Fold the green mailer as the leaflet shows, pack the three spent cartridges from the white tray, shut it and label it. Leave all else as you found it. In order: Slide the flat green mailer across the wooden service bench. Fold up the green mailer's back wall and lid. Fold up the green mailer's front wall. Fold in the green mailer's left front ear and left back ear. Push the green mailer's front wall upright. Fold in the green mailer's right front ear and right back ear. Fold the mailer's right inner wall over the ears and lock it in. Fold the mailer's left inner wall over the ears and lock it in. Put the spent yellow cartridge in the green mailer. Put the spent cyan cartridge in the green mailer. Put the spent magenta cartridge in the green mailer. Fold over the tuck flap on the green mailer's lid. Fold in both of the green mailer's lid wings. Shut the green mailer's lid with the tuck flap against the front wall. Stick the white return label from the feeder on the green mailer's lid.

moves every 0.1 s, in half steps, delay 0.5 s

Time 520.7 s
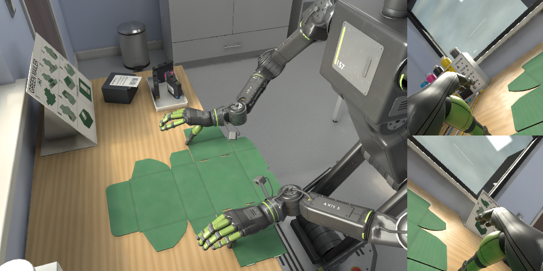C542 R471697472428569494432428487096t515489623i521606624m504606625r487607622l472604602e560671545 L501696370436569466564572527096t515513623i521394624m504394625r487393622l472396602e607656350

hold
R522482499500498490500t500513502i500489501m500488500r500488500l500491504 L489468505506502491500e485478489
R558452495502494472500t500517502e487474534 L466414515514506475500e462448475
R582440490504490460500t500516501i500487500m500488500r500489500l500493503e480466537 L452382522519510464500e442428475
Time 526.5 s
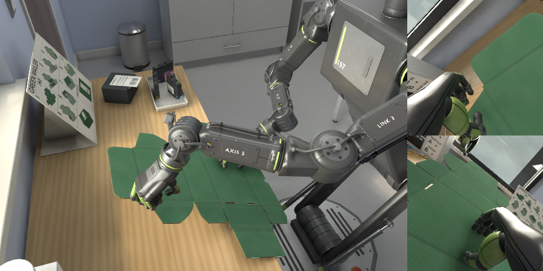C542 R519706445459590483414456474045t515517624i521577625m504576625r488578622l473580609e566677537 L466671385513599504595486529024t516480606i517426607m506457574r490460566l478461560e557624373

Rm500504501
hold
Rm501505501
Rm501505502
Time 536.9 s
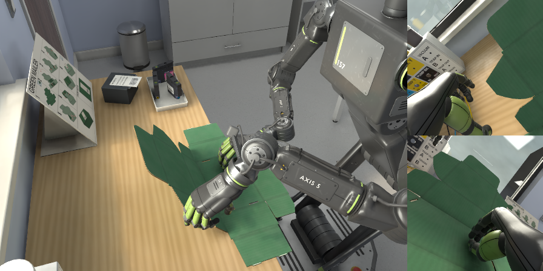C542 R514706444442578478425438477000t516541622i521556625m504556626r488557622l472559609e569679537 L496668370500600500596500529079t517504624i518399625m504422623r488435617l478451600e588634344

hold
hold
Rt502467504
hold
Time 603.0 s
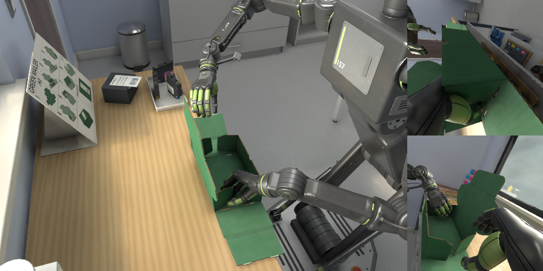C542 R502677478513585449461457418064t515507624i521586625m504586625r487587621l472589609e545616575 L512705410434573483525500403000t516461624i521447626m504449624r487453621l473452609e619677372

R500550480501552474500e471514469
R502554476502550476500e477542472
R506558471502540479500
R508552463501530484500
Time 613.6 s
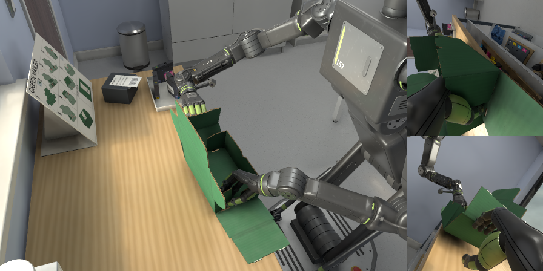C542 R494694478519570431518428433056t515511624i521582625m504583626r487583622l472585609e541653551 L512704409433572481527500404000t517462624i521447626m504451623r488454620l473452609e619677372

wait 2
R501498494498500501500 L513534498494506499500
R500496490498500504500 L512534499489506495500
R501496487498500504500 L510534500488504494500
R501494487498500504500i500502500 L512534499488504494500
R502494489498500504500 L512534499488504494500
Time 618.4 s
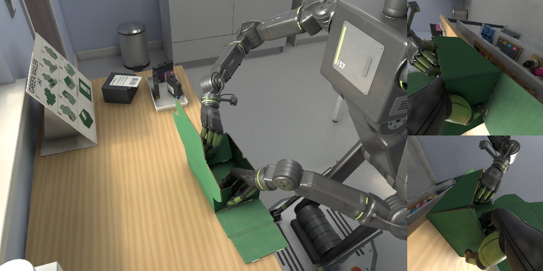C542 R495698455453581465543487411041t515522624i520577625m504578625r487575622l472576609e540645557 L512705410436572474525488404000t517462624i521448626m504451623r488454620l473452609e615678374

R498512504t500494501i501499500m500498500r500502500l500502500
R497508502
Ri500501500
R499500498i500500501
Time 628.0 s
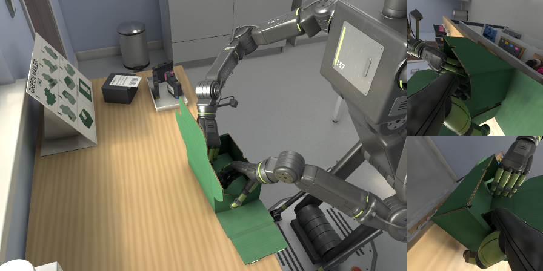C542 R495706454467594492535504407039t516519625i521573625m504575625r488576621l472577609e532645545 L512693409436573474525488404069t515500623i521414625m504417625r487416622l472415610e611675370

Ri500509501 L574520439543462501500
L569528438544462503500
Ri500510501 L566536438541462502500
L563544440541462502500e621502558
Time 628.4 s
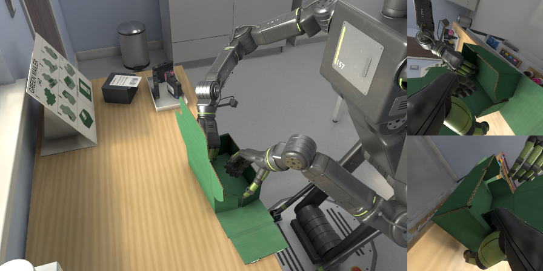C542 R495706454467594492535504407039t515519624i521573625m504575625r488576621l472577609e532645545 L524679403453587484526496404064t515493624i521414625m504414625r488413621l472411609e614670362

Ri501510501 L560552447541462502500e601506575
Ri501510501 L556558455541462502500
Ri501511501 L551562468541462502500
L546566482540464504500
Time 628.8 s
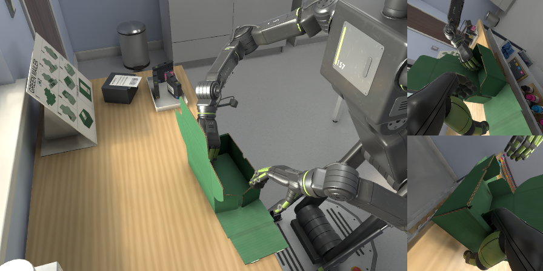C542 R495706454467594492535505407040t515519624i521573625m504575625r488576621l472577609e532645545 L538682392455589498547522414064t515492624i521414625m504414625r488413621l472411609e637671363

L543578498535476514500
R500512500 L541590512528488529500
Ri501511500 L536600523521496536500e480522571
L528606529516498540500e467520529
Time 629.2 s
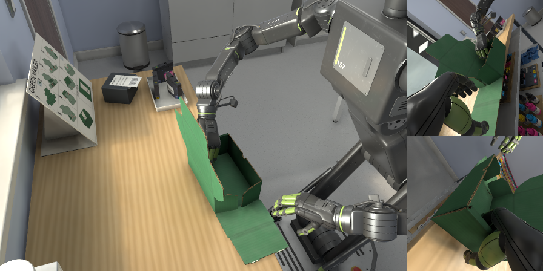C542 R495706454467594492535505407040t515518624i521573625m504575625r488576621l472577609e532645545 L552693381451586514567547442064t515492624i521414625m504414625r488413621l472411609e660672378

L518580522511498529500e471514501
Ri501511501 L507536507504500512500
hold
Rt500502500i501506501
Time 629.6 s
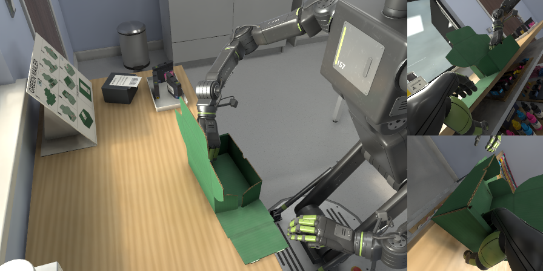C542 R495706454466594492535505407041t515518624i521574625m504575625r488576621l472577609e532645545 L561709381438574526568567470064t515492624i521414625m504414625r488413621l472411609e666675398

Rt501506499i500498500m500499500
Rt501511498i500494500m500498500 Lt500498500i500503500m500502500r500503500
R501514502t500498500i501497500m500500501 L470508492t501496500i500502500m500501500r500504500l500504500e484506477
R501516504i501497501 L431520483t500499500m500501500r500501500l500503500e452516458
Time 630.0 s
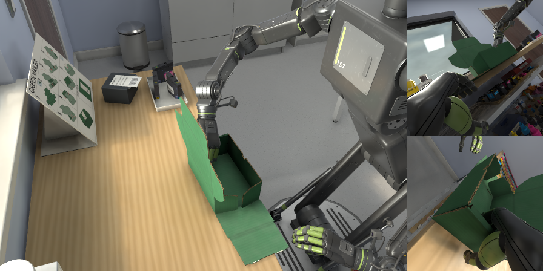C542 R495706454466594492535505406042t515518624i521576625m504575625r488576621l472577609e532645545 L565725386424557531552582478064t515492624i521414625m504414625r488413621l472411609e660678402

R499518506t499492501 L425518485500500497500t500496500i500503500m500501500r500501500l500502500
Rt500495501 L444506491t500499500i500501500
R499520508i502499501 L470482499t500495500i500502500m500501500
L489454505t500501500m500502500
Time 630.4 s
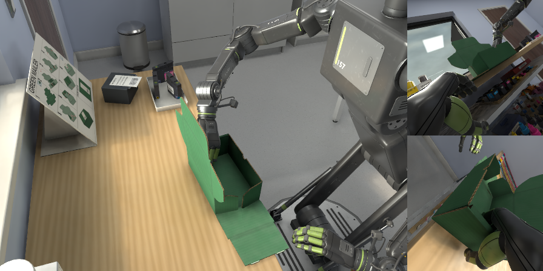C542 R495706454466594492535505406034t516526623i520576625m504573625r488576621l472577609e532645545 L565725385424557531553582477062t515492624i521415625m504415625r488415621l472411609e659679400

L497434507500502500500t500501500
Rt500501500 L498424504499506498500
L490422497498514497500
Rt500502500 L479424491498524494500e498480432
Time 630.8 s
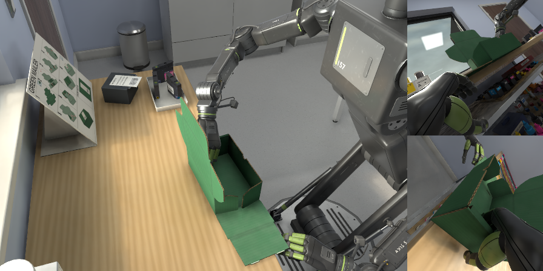C542 R495706453467594491535504407042t515517624i520575625m504574626r488576621l472577609e532645545 L552728383425558532553581478057t515489624i521417625m504416625r488416621l473414610e651681395

Rt500502500 L466428487497530492500
Rt500502500 L459432490496534495500
Ri502499500 L453436499498538497500
Rt500502499i503499500 L449442507496538495500m499498500
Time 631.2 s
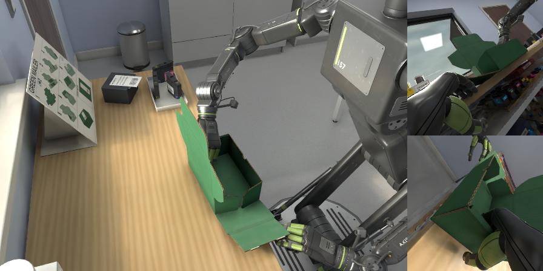C542 R495706453466594491535504406043t515516625i520575625m504574626r488576621l472577609e532646545 L550715384426559533554581476056t515489624i521418625m504418625r488416621l473414610e657679392

L451446518496536495500
L455450527495534496500i501498500m500499500
Ri503500501 L460456536495534496500
L459464542495532496500m501500500e418492482
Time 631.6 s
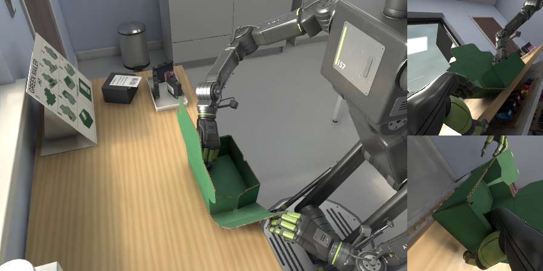C542 R495706453466594491535504406041t515518625i520574625m504574626r488576621l472577609e533646545 L544698382439563548549578461056t515489624i521418625m504419625r488416621l473414610e648673371

L459472549489520505500e437502501
Rt499499500 L460482554486506518500
L474490539488498518500i499498500
Rt500499501 L490496517
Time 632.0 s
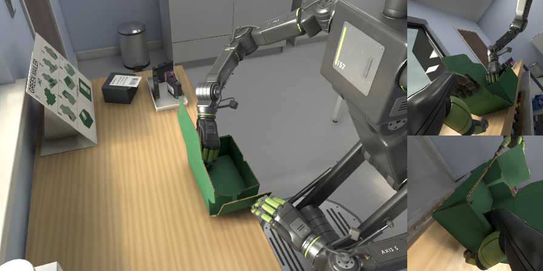C542 R495706453466594491535504406039t515520624i521574625m504574626r488576621l472577609e533646545 L535688386454566560540575448056t515489624i521419625m503417625r488416621l473414610e635670361

Ri502500501
hold
Ri502501501
L480498507497504510500
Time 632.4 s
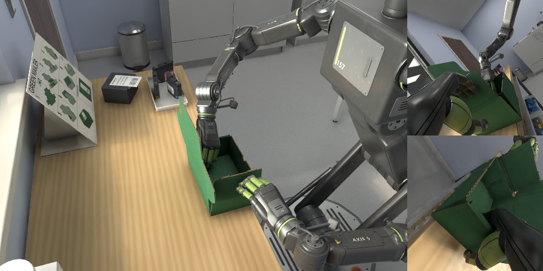C542 R495706453466594491535503406039t515520624i521574625m504574626r488576621l472577609e532645545 L526682396461569561528572437056t515489624i522418625m504417625r488416621l473414610e622670360

L454496511491510521500
L448498523484512526500
L456504539478510524500i500499501
L469510542470504517500
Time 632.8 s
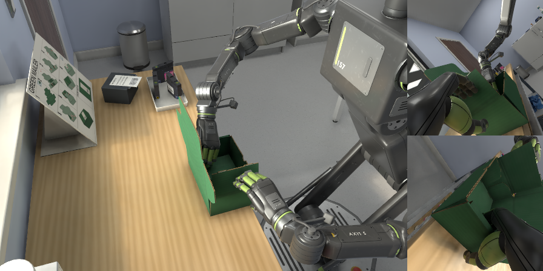C542 R495706453466594491535503406041t515518625i521574625m504574626r488576621l472577609e533645545 L525682398457569559526572435057t515489624i521418625m504417625r488416621l473414610e622671361

Rt500500499 L477516534467498512500
L486522522465494506500i501498500
L491524514464492501500
Ri502502500 L494526509464488501500i501500500
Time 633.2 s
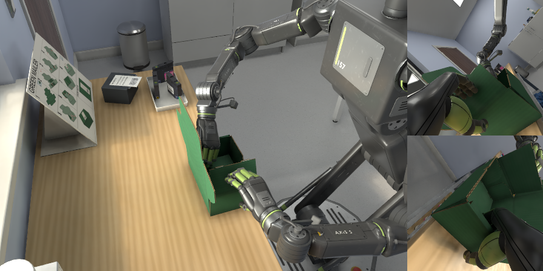C542 R495706453466594491535503406041t515519625i521574626m504574626r488576621l472577609e533645545 L517682400452566558513570430056t515489624i521418625m504417625r488416621l473414610e613671363

L497530507467484502500e513502498
L501522504477488502500i500503499
hold
hold
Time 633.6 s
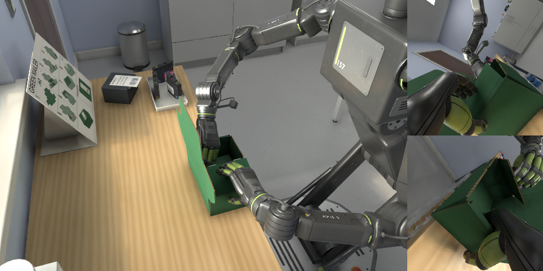C542 R495706453466594491535503406040t515519624i521574626m504574626r488576621l472577609e533645545 L512686406446574541507552415057t515489624i521416626m504417625r488416621l473414610e610670363

Li500502500
Ri502500501 Lt500498500m500502500r500502500l500501500
L500504500494496499500t500493500m500508500r500508500l500506500
L501510502487492499500t500492500i499505501m500502500r500506500
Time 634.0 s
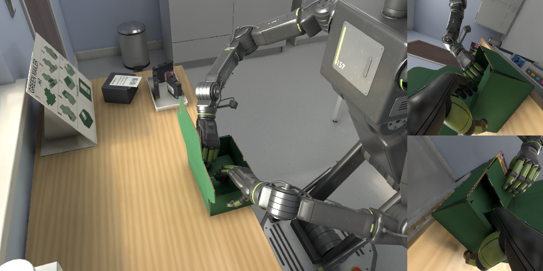C542 R495706453466594491535503406041t515519624i521575625m504574626r488576621l472577609e533646545 L511691407443580518514532406057t515489624i522416626m504417625r488416621l473414610e611670362

L504514502484492499500
Ri502500502 L503516500484492499500t500494499i500508500m499500500r500504500l500504499
L503516500486492501500m500502499l500504500
L503514500486492501500t500496499i500506499m500504499r500504500l500504500
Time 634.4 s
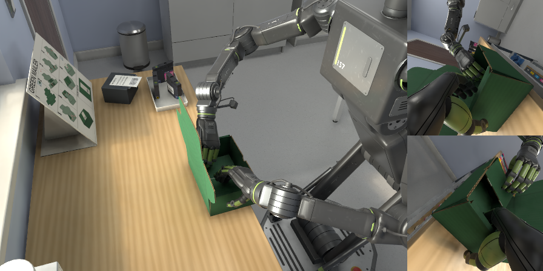C542 R495706453466594491535503406041t515519624i521575625m504574626r488576621l472577609e533646545 L511692406442580516516530406054t515487624i521417625m504420625r488419621l473417610e612670362

L503514500487492499500t500497500i500505500m500503500r500503500l500503500
Ri502501500 L503514500487492499500t500497500i500504500m500503500r500503500l500503500
L503516500486494498500t500497500i500504500
L502518499485494496500t500496500i500505500m500503500r500503500l500503500
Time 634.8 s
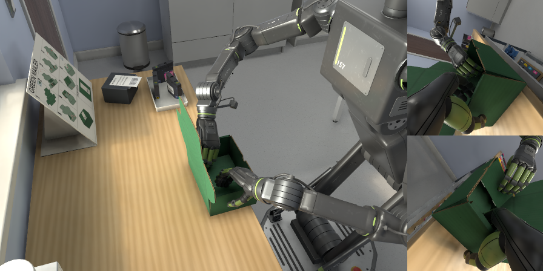C542 R495706453466594491535503406041t515519624i521575626m504574626r488576621l472577609e532646545 L511694406442581505521521404043t515479624i521421625m504421625r488424621l473423609e613670362

Ri502501500 L500518497486494495500t500495499i500506499m500503500
L500516497486496495500t501494499i500506499m500504500r500503500l500503500
L500514497490496497500t500506501i501501500m500501501r500497500l500497500
L502512496494498499500
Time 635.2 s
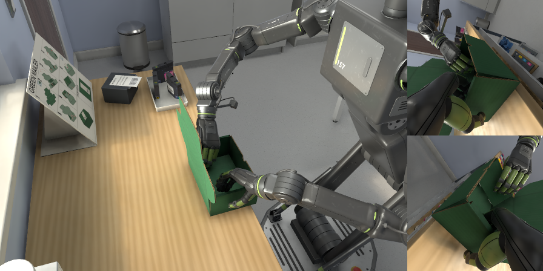C542 R495706453466594491535503406041t515519624i521574626m504574626r488576621l472577609e532645545 L512697406442581494527512404036t515476624i520425625m504425625r488429621l473426609e614671363

L504510495i501500501
hold
hold
L502500496t500497500r500502500l500502500
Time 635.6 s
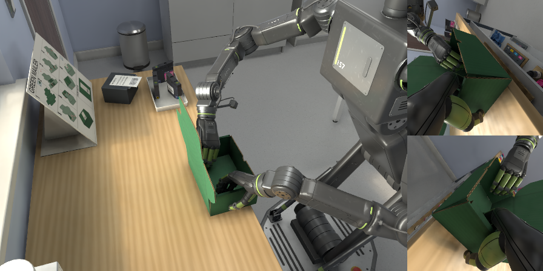C542 R495706453466594491535503406041t515519624i521575625m504574626r488576621l472577609e532646545 L512701405445582484530501405026t516470623i520429625m504429625r488432621l473429609e613672364

L501498494t500495500i500502499r500504500l500504500
L501496494t500495500r500504500l500504500
Ri502500501 L501496494t500495500r500504500l500504500
L501494494t500496500i500501500r500499500l500505500
L500494497t500496500i500501500m500502499r500499500l500505500
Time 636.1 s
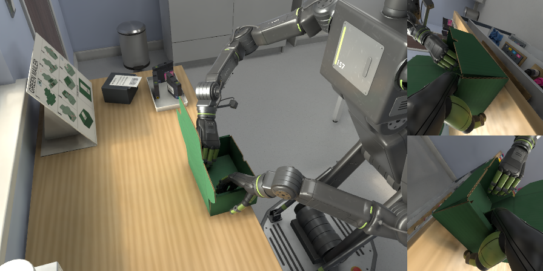C542 R495706453466594491535503406041t515519624i521575625m504574626r488576621l472577609e532646545 L512702405445582482531500405037t515478624i521425626m504427626r488428621l473426609e613672365

Ri502499501 L500492497t500496500i500501500l500505500
L500492497l500505500
L500492497t500497500m500502500l500505500
L499492498t500497500i500501500l500501500
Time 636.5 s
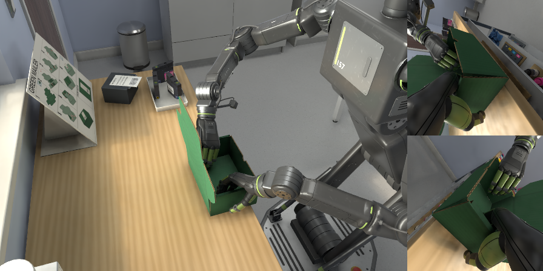C542 R495706453466594491535503406041t515519624i521575625m504574626r488576621l472577609e532646545 L512702404446582482531500405033t515473624i521424626m504426626r488431622l473430609e613672365

Ri503500500 L499490498t500497500
Lt499497500m500501499
Lt499497500
L502496499t500497500l499500500
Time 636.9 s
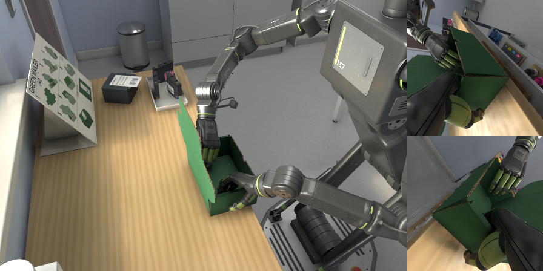C542 R495706453466594491535503406041t515519624i521575626m504574626r488576621l472577609e533646545 L513701404446582482531500405029t515468624i521423626m504426626r488429622l473436609e613672364

Lt500496500
hold
Lt500500499l500492500
Ri502500501 Lt502486494i499510498m500505498r500502499
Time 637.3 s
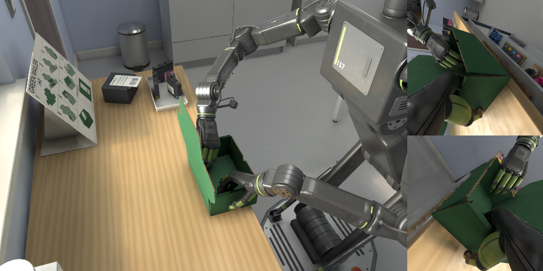C542 R495706453466594491535503406041t515519624i521575625m504574626r488576621l472577609e532646545 L512700404446582482531499405026t515465624i521423626m504426626r488429622l473437610e613672364

L501498502t504472486i499518496m500510497r500504499
L501496504t505463479i499523494m500513496r500505499
Lt505465480r500505499l500501500
Lr500505499
Rt500500501 Li500517495m501508497r500503499
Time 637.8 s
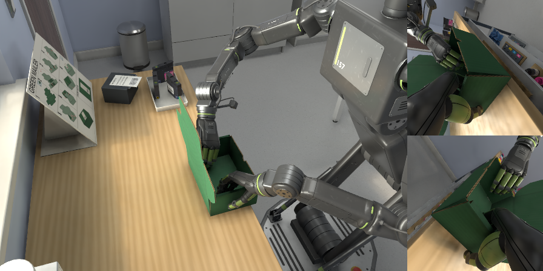C542 R495706453466594491535503406041t515519624i521575625m504574626r488576621l472577609e532646545 L513700404446582482531500405023t515462624i521422626m504425626r488429622l472432610e613671364

Ri502503501 Lt504470482m501507498r500505499l500503499
Ri501504501 Lt503472483i500512497r501506499
Rt500502500 Lt503471483m500506499
Ri501504501 L500492507
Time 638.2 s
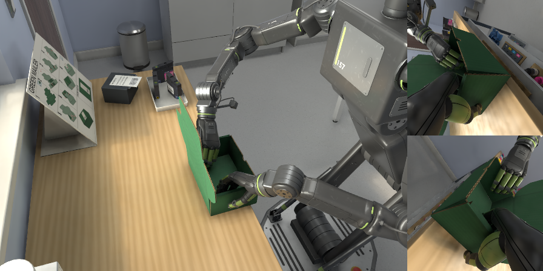C542 R495706453466594491535503406040t515518624i521573625m504574626r488576621l472577609e532645545 L513700403446582482531499405011t516456622i521430624m504431624r488433621l473429610e613671364

Ri502505501 L501492504
L500492503m500506498
Ri502505501 L501492502
Ri502505501 Lt502472483
Rt501501500i502505501 Lt502471482i499514495m500508497r500507498l500501500
Ri502505501
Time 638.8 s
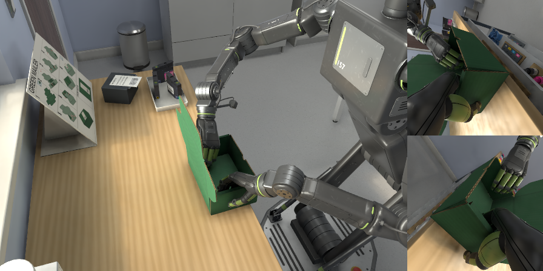C542 R495706453467594491535503406040t515518625i521573625m504574626r488576621l472577609e533645545 L513700403446582482531499405004t516453622i521434624m504434624r488434621l473432609e613671364

hold
R505518506i501499501m500494500r500496500l501495500
R505502506507504503500t500501500i500497501
R506486508507508503500i500496501m500494500r500496500l500495500
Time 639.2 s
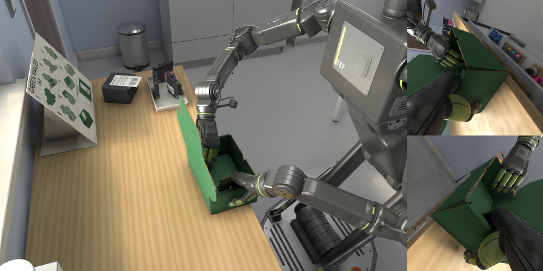C542 R495706454467594491535503406040t515519625i521574625m504574626r488576621l472577609e533645545 L513700403446582482530499405004t516452622i520434624m504434624r488434621l473433609e613671364

R506478505504508502500i500494500m500494500r500496500l500495500
R504476502501508504500i500493500m500494500r500496500l500495500 Lt502471483i500514496r501508497l500501500
R506486505493504515500i500493500m500494500r500496500l500495500e508494521
R509496509486498525500i500493500m500494500r500496500l500495500 Lt501473484i500516495
R508502511484496529500i500493500m500494500r500496500l500495500
R505502511483496527500i500493500m500494500r500496500l500495500
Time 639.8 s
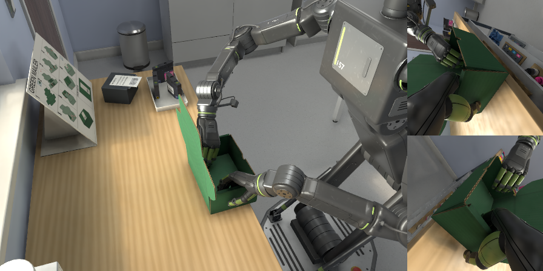C542 R495705455466594494533505406036t515519625i521572626m504569626r488572621l473572609e533645546 L513699403445582482530500405004t516452622i520434624m504434624r488434621l473433609e613671363

R505502506488498518500i500493499m500493499r500496500l500495500
R502502503i500493499m500493499r500496500l500495500
R500502503t500503500i500495500m500497500r500495500l500493500
R500504503t501517497i500494498m501497498r500488500l500492500 Lt500474484m501509497r500506498
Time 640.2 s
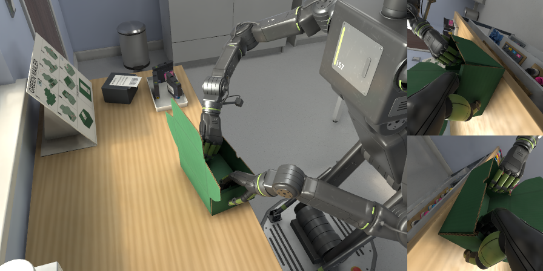C542 R496702455457590490530503405027t515520625i521563626m504561626r488567621l472566609e535644551 L513699403446582482531500405003t517451621i520432625m504434624r488435621l473434609e613671363

Rt503531491i499488494m501493496
Rt504539483i498482489m501488493l502496499
Rt504532486i499483490m501488493r501493497l502494498
Rt504534484i498480490m501485492r501492496 Lt499474485r501507498
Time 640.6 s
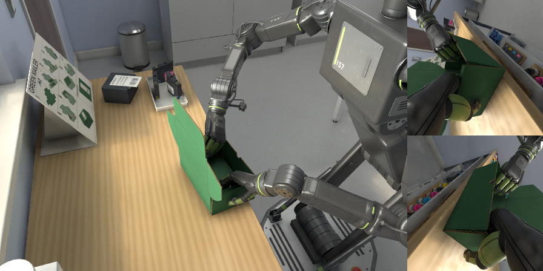C542 R496703456446582482531499405019t515520625i521555625m504554626r488562621l472559609e539646556 L513699403446582482531500405003t517451621i520432625m504434624r488435620l473434609e613671363

Rm501485493 B501499500
B506493500
Li500518494m500510497l500501500 B515483500
R492502506 L498500504500500500500 B522474500
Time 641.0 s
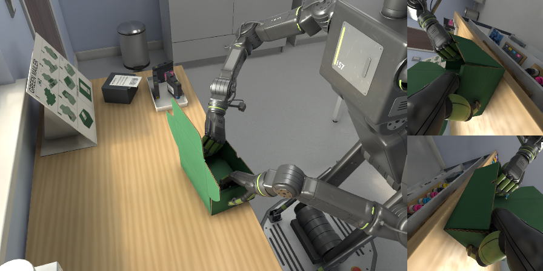C542 R496703457446582481532499405004t515531623i521550624m504552625r487554623l472554610e539646556 L513699403446582482531500405003t516451621i520432624m504434624r487435621l473434609e613671363

L493500507 B523473500
B517481500
hold
hold
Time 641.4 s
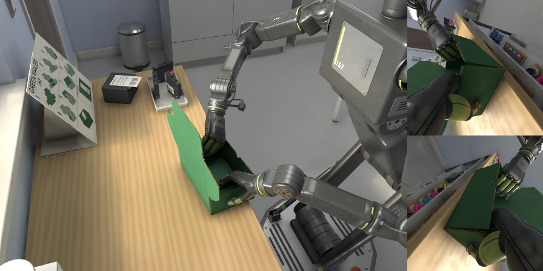C542 R495703457446582481533500406004t515531623i521549624m505551625r487553622l472553610e535645558 L511699404445582482531500405003t516451622i520432625m504433624r488435621l473434609e609671366

hold
hold
Ri498482490r502492496l503495498 Lt498474485r501508497l500501500
hold
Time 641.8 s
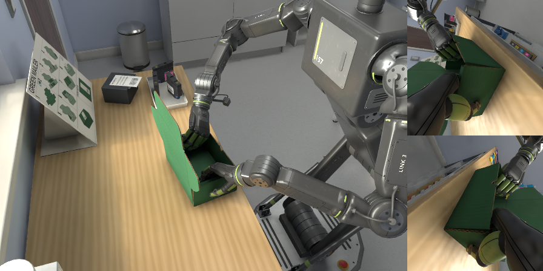C542 R482703465447582480533499406003t515531623i521548624m505551625r487553622l472553610e526645564 L498699412446582482531499405003t516451622i521433624m504434624r488435621l473435609e600671372

hold
hold
hold
R510500497500506500500 L499498496500506500500
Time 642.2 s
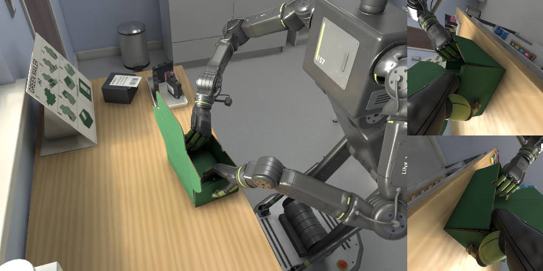C542 R485703464446582481533500406003t515531623i521549624m505551625r487552622l472552610e527645564 L501699410445582482531500405003t516451622i521433624m504434624r488435621l473435609e601671371

R516502498500512500500 L493500493500512500500
R518504497500516500500i497483491 L491500491500512500500
R518506497500516500500 L494498492501512502500
R519508496500516500500 L494498492501514502500
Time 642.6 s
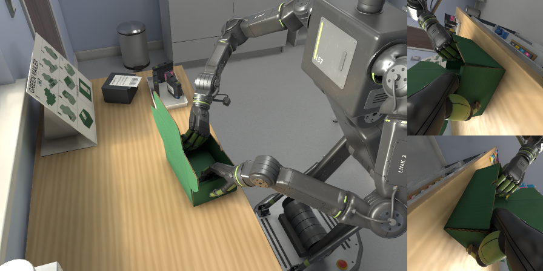C542 R483703464446582481533499406003t516531623i522549624m505551625r488552622l472552610e526645564 L500699411446582482531500405003t516452622i521433624m504434624r488435621l473435609e600671371

R519508499500516500500 L493498493500512500500
L495498496500506500500
R506508501498506501500 L500498500t497474485
hold
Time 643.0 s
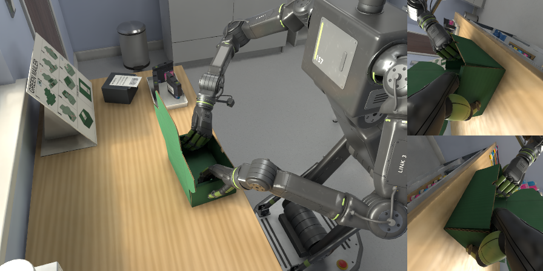C542 R486703464445582485526500403003t516531623i522548624m505550625r488552621l472552609e529649564 L498700410445582486523500403003t516452622i521433624m504434624r488436621l473435609e598669369

hold
L503508500500494500500t495481490i500513496m500507497r500507497
Rt504535484i497484492m500487492l504495498 L501518502500488500500t495485493i501511497m500506498r500506497l500499500
L502524503498484501500t496481490i500512496m501507497r500507497
